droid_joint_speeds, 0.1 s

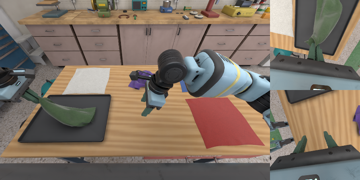R joints 99 30 -75 118 85 -86 -4, 401 -39 992, 1 28 -96, 100 -2 0, 59. L joints 88 79 -60 113 89 -92 -58, 429 417 1000, 9 -7 -99, -100 1 -9, 3. Torso joints 449. Base. Head 0 49. Camera 167 0 1361, 66 0 -75, 0 -100 0

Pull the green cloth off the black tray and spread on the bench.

[0.00, 0.00, 0.00, 0.00, 0.00, 0.00, 0.00, 0.47, 0.04, -0.01, 0.09, -0.02, 0.07, 0.07, -0.03, 1.00, 0.000, 0.000, 0.000, 0.00, 0.00, 0.00]
